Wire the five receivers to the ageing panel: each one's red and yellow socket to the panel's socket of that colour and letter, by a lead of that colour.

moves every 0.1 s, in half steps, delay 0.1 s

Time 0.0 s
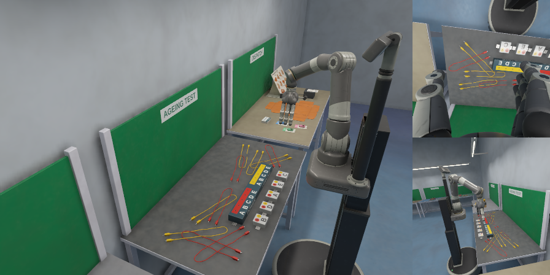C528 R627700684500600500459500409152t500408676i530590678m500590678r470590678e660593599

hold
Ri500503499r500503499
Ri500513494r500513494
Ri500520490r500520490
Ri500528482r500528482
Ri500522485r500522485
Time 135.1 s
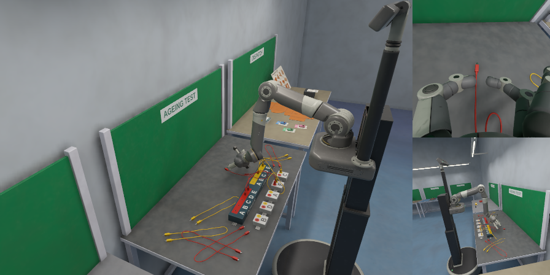C528 R535780663457564564574485565019t500478658i530625657m500519661r470624657e580640626

R502524499
R501510498
hold
hold
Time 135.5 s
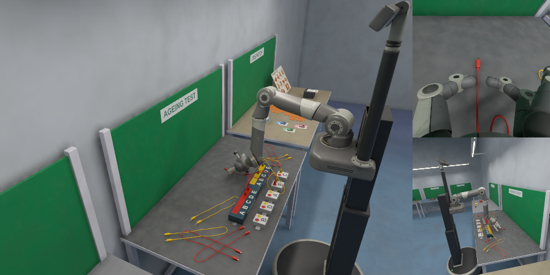C528 R536785663457564564574485565019t500478658i530625657m500519661r470624657e579643627

hold
R495502506
R487504512
R479508523
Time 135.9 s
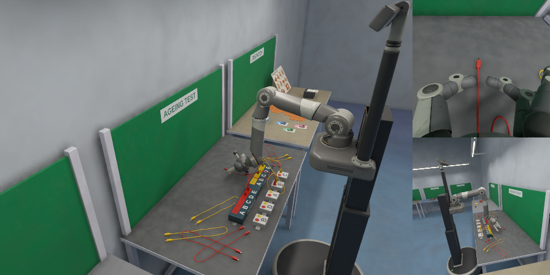C528 R534785664457564564574485565019t500478658i530625657m500519661r470624657e579644627

R475514528
R475520528
R478524523
R484524517
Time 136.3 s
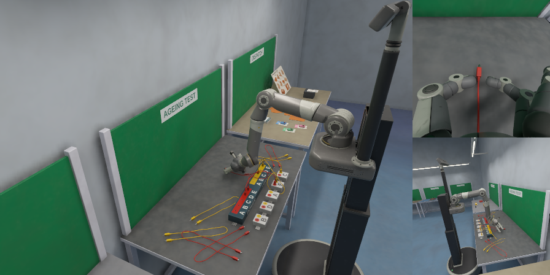C528 R529789670457564564574485565019t500478658i530625657m500519661r470624657e579649627

R491520511
R497516505
R498510501
hold
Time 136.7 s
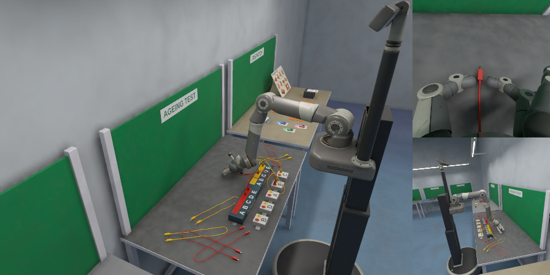C528 R527793671457564564574485565019t500478658i530625657m500519661r470624657e579652628

hold
Rt500505499m500495499
Rm500494499
Rt500505500
Rt500504500m500495500
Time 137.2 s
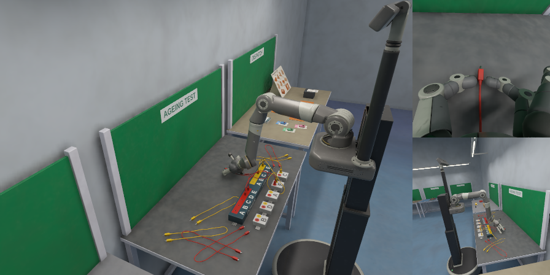C528 R527793671457564564574485565011t500481658i530625657m500515660r470624657e579653628

Rt500503500m500495500
Rt500503500
Rt500501498i500499501m500497498
R500502500t500502498i500496503m500496497r500497503
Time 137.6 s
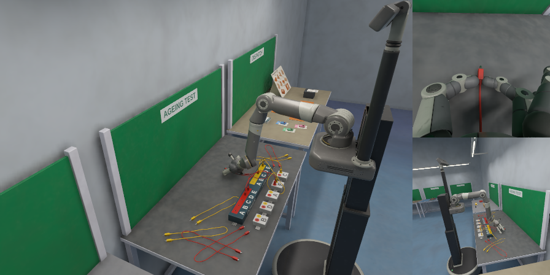C528 R527793671457564564574485565006t500483659i530625657m500512660r470624657e579652628

Rt500503498i500494505m500494497r500495504
Rt500504498i500494505r500494505
Ri500495504m500493497r500494505
R500500500t500505498i500495504r500495504
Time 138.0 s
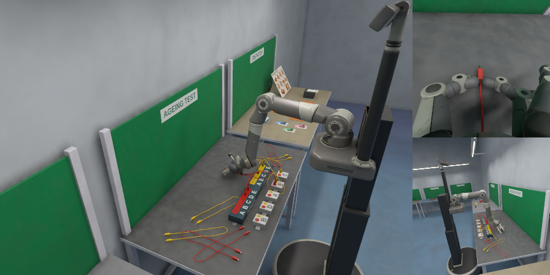C528 R527793671457564564574485565005t500483658i530619662m500512660r470619662e579653628

R500496500i500495504m500492496r500495504
R500488500t500506497i500495503m500491495r500494504
R500480500
R501472502t500507496i500497502m500490494r500496503
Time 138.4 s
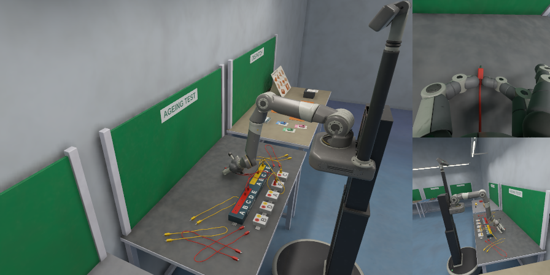C528 R527791671457564564574485565005t500484658i530612666m500511660r470613666e579650627

R501468502i500498502m500489494r500497502
R500480500
Rt500508495i500497502m500487493r500497502
Rt500509495i500496502r500497502
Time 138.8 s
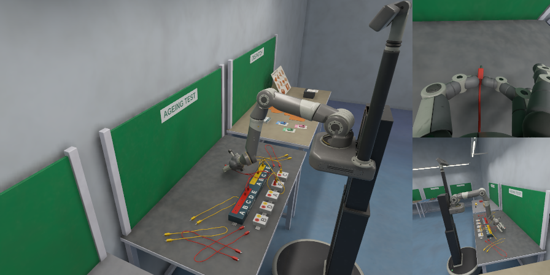C528 R528787671457564564574485565005t500484658i530611668m500511660r470610668e579646627

Rm500486492r500497502
Rt500510494i500497502r500497502
Ri500498502m500485491r500497502
hold
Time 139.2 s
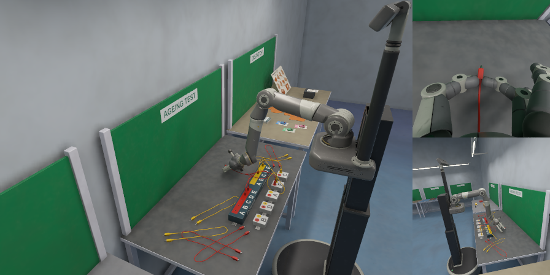C528 R527787671457564564574485565004t500484658i530607670m500511660r470607670e579646627

Rt500511493i500497502m500483490r500497502
hold
R500496500t500513492m500482489r500497502
R500488500i500497501m500481489r500497502
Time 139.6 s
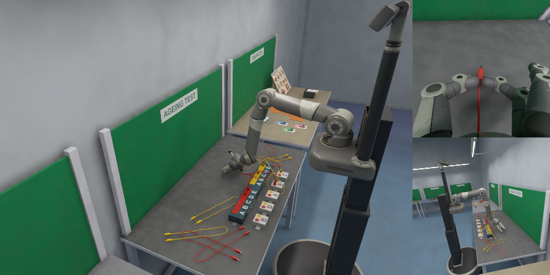C528 R527786671457564564574485565004t500484659i530604672m500511660r470604672e579646627

R500476500i500496502m500482489r500496502
R499456498498500501500t500512493i500495502m500483490
R497436490496502499500i500494503m500484490
R494418471491502496500t500511493m500484491r500497501
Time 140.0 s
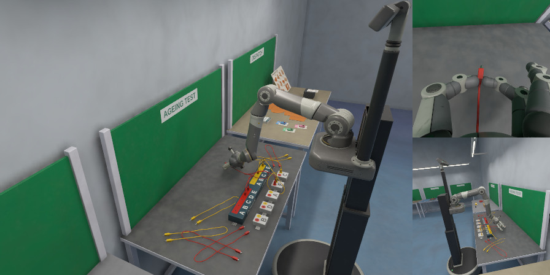C528 R527777670457565563575486565004t500484659i530599674m500511660r470600674e581636626

R491410446484504496500i500496502m500485491r500497501
R490406422476508495500r500496501
R491408403467510495500
R494416391462512496500r500498501
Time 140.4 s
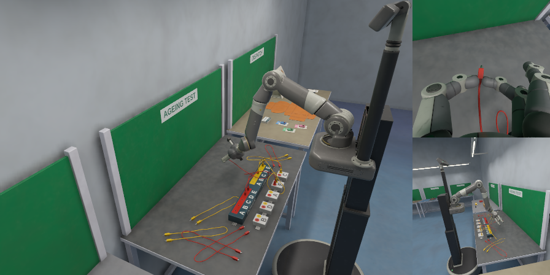C528 R526757654462576553577495563004t500484659i530595676m500511660r470595676e586612616

R500430390458514498500e538408445
R505450388454516501500i500499500m500486492e535428457
R513472392452518501500e530448466
R520488396451520502500e526464480
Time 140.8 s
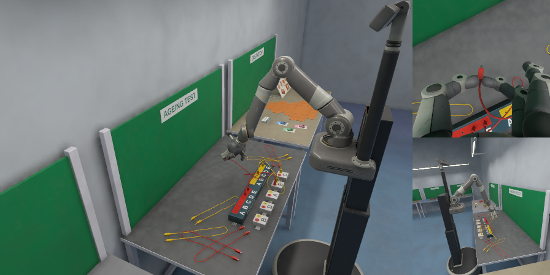C528 R527746630467589530584514552004t500484659i530594676m500511660r470595676e593596607

R524496404449520502500e521474486
R527500421454520501500e512480482
R525502436461518503500e495484460
R524502439463516502500e489488455
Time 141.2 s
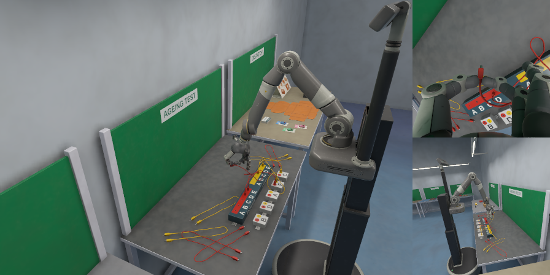C528 R533745612467594504590530531004t500484659i530594676m500511661r470595676e596590601

R538504429458522500500e503494489
R558506419447530497500e514498521
R566504419443536498500t500510494m500484491e517502537
R569504420443540496500
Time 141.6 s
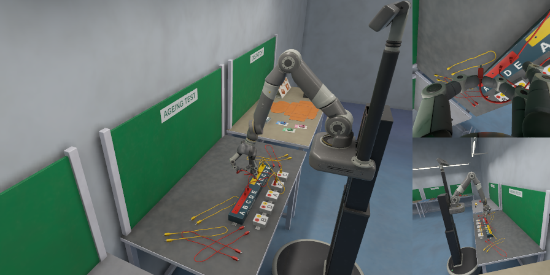C528 R543746595466592478594535500004t500484659i530594676m500511661r470595676e598589603

R575510420444544493500
R580518423447546490500
R583538428452548487500
R583558434458546485500
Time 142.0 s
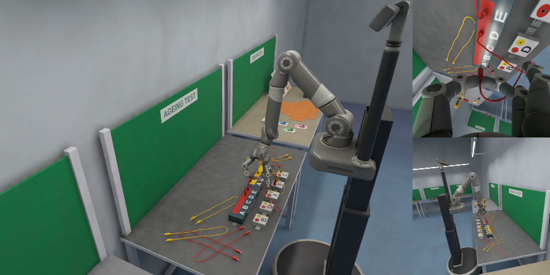C528 R560750577461581457588519456004t500484659i530594676m500511661r470595676e597595612

R571578449469538486500
R554590464480528489500
R536588479490518493500
R518578491494508495500
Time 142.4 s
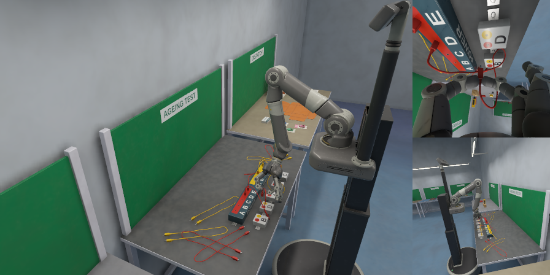C528 R572768569457577453576503435004t500484659i530594676m500511661r470595676e586620623

R507556496
R502534499
R500516500502500499500
R500506500
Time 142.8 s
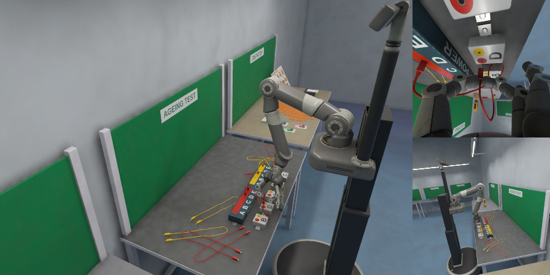C528 R573777568457577453575502434004t500484659i530594676m500511661r470595676e582630625

hold
hold
R502504499496502501500
R504510499493504504500
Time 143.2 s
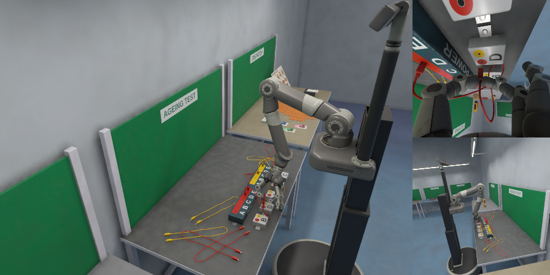C528 R573777568457577453575502434004t500484659i530594676m500511661r470595676e582631626

R504510501
R502506501498500501500
R500506500
R500506500
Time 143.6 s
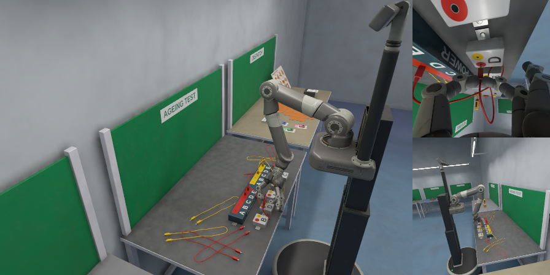C528 R573779568455575451574501433004t500484659i530594676m500511661r470595676e583634629

R501506502
Re504506505
hold
R499502498
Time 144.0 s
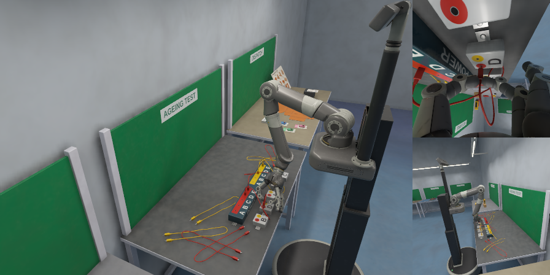C528 R573780569455575451574501433004t500484659i530594676m500511661r470595676e584635629

hold
hold
R500504500501500498500t500512493i500501500m500482489r500501500
R498506499505500496500t500516490m500477484
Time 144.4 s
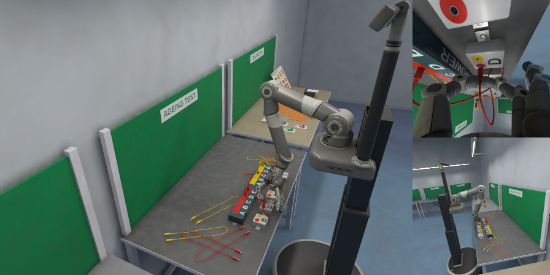C528 R573780569455575452574501433004t500484659i530595676m500511661r470595676e583635629

R497504497512500490500m500476484
R497502497518500482500r500499500
R497502497523500479500i500499500
R499502496523500479500
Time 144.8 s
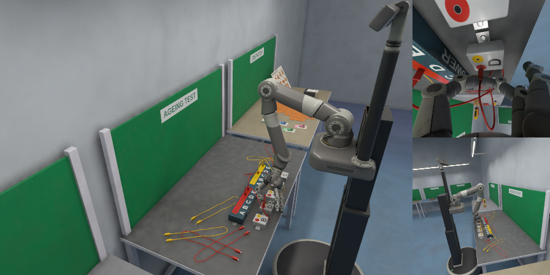C528 R573780568464585461575501433004t500484659i530595676m500511661r470595676e577627615

R499502496523500479500
R499502498523500479500
R499502496523502479500
R497502497523502479500
